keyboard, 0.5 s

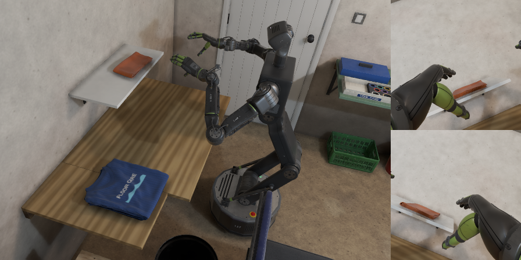R 56 885 1818, -84 53 -12, -55 -82 18, 96, tips 15 -12 123, 21 106 124, 4 106 125, -12 107 122, -28 104 102. L -20 885 1568, -62 53 58, 54 82 -17, 96, tips 15 12 123, 21 -105 125, 4 -106 126, -12 -107 121, -27 -101 104. Base. Camera 1327, 5 65 76, 100 -7 0

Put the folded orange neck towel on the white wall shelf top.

R> a5 f1 s1 L> a5 f2 s1 B 2 1 0.0
